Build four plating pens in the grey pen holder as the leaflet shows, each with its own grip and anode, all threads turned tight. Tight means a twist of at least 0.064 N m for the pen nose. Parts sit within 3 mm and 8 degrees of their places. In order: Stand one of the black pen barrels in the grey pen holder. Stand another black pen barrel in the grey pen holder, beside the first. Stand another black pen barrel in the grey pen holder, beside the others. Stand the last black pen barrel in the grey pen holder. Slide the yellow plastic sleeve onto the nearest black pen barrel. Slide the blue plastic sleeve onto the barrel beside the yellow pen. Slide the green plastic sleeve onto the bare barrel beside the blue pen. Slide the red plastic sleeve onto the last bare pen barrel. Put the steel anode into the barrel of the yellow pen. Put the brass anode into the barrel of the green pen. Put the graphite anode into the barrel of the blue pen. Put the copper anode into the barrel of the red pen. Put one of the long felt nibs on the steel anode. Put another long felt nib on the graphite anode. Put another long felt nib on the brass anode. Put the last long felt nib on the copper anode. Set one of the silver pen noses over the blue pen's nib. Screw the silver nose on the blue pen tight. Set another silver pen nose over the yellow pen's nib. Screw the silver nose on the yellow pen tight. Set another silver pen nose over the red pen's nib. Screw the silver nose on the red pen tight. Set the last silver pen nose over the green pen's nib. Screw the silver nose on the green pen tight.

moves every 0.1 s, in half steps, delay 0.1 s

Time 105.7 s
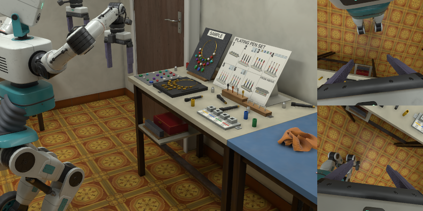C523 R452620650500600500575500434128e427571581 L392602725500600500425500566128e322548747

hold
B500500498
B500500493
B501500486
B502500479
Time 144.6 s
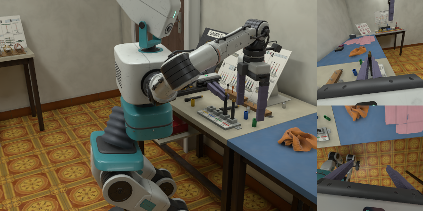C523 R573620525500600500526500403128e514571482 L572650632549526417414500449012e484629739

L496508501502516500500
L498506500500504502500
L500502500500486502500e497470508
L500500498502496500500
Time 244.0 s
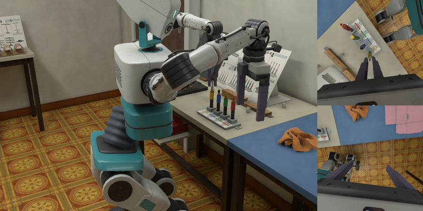C523 R573620525500600500526500403128e514571482 L559643656500600500400500501016e516575717

L504460499500498500505
L524460501500490500500e502480484
L549476505500482500507e513486478
L569502517500476500500e523502479
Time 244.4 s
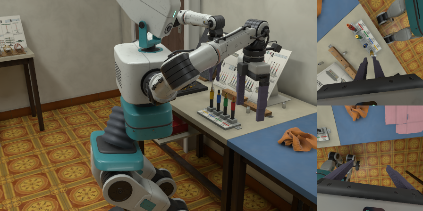C523 R573620525500600500526500403128e514571482 L563636656500600500400500496023e516572716

L579526527500474500500e528516484
L581540533500474500500e530524486
L577548534500474498500
L575552534502472498500
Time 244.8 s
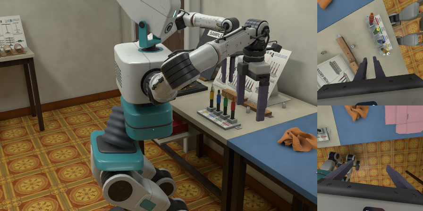C523 R573620525500600500526500403128e514570482 L580642662499600500403499477023e522575711

L575554534502472498500
L573556532500474498500
L569558533500474498500
L561554530502476498500
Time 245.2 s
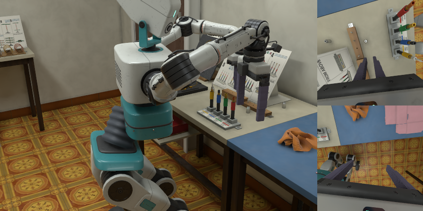C523 R573620525500600500526500403128e514571482 L597656670499600500411499455023e532585706

L552548523502480498500
L541536516500484498500
L528526514500490498500
L515514508
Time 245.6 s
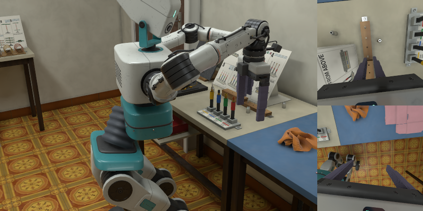C523 R573620525500600500526500403128e514570482 L606663674499600500417499445023e536590701

L504504501502498498500
hold
hold
hold
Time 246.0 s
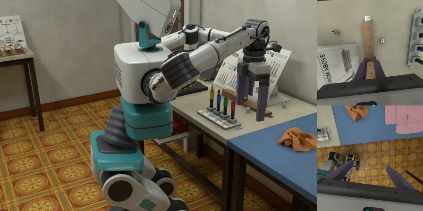C523 R573620525500600500526500403128e514570482 L607664675500600500417500444023e536591701

L500518500500500500492
L500534500
L500540500
L500532500
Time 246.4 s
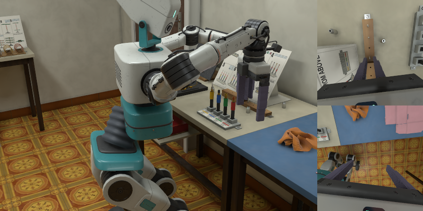C523 R573620525500600500526500403128e514571482 L607669675500600500417500444023e537593701

L500518500
hold
hold
L500500500500500500485
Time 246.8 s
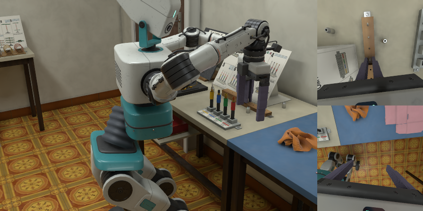C523 R573620525500600500526500403128e514570482 L607673675500600500417500444015e537595701

hold
hold
hold
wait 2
L500476498
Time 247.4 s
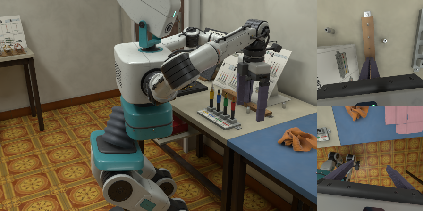C523 R573620525500600500526500403128e514571482 L607673675500600500417500444004e537595701

L493452495500502500500
L469438480500514500500e480456515
L443436466500526500500e471448524
L429436457500530500500
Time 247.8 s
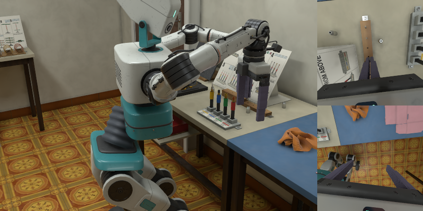C523 R573620525500600500526500403128e514570482 L604664673500600500415501447004e535589703

L425438454498530502500
L423442452499532504500
L420444451501532504500
L418448449500532502500
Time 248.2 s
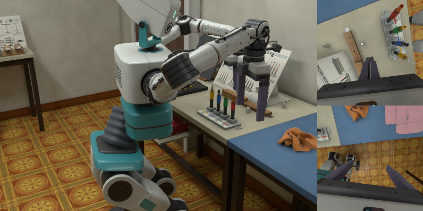C523 R573620525500600500526500403128e514571482 L588650663501600500405501468004e528580708

L418454449498532502500e477466505
L426462450498528502500
L439472454500524502500
L461482467500518502500
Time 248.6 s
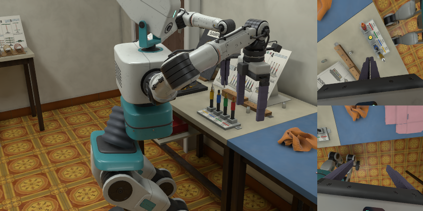C523 R573620525500600500526500403128e514570482 L571640652501600500400501491004e522573709

L481490478498512502500
L494496489
L499500496500502500500
hold
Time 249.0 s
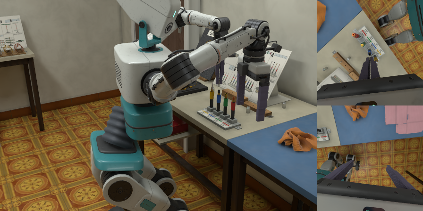C523 R573620525500600500526500403128e514571482 L566638647500600500400500501004e522571708

L500500500
hold
hold
L501510492
L500520486
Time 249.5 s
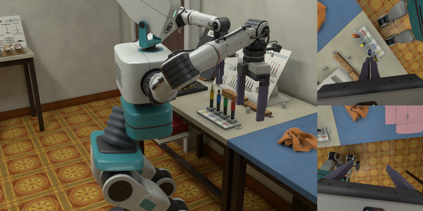C523 R573620525500600500526500403128e514571482 L566638646500600500400500501004e522571708

L499524490
L499520496
L500512500
hold
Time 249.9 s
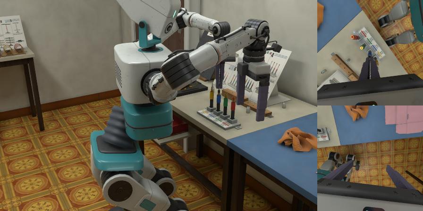C523 R573620525500600500526500403128e514571482 L566642644500600500400500501004e524572707

hold
hold
L500502500
L500506500500500500512
hold
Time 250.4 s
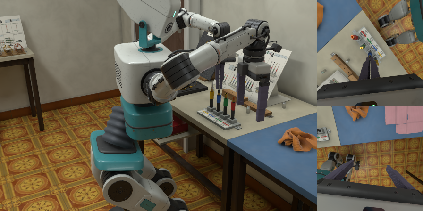C523 R573620525500600500526500403128e514571482 L566643645500600500400500501004e524573707

hold
hold
hold
hold
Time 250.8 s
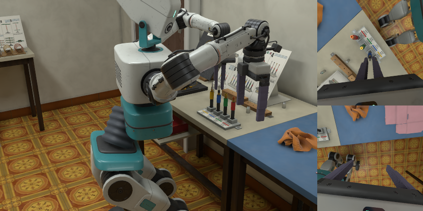C523 R573620525500600500526500403128e514571482 L566643645500600500400500501016e524573707

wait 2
L500478500
L506456501500498500503
L529456506500486500500
L554472513500474500505
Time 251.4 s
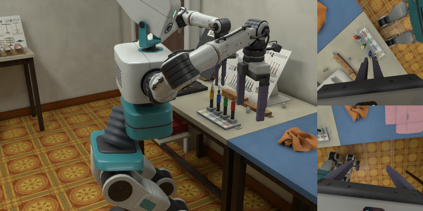C523 R573620525500600500526500403128e514571482 L567637645500600500400500499018e524572707

L571488518500466500500
L577498519500464500500e522502469
L577508519500464500500e524506466
L577514517500464498500
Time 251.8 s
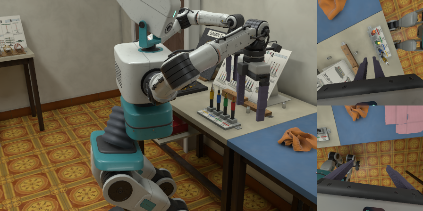C523 R573620525500600500526500403128e514571482 L584635649499600500404499470021e529572699

L575522518500464498500
L573530518502464498503
L569536517502464498500
L567542515500466498500
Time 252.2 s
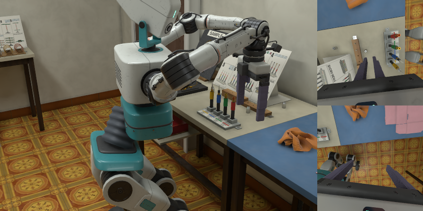C523 R573620525500600500526500403128e514571482 L598640653499600500414499449023e534576693

L565556515500468498500
L560566514502472498500
L550572511502484498500
L540570509
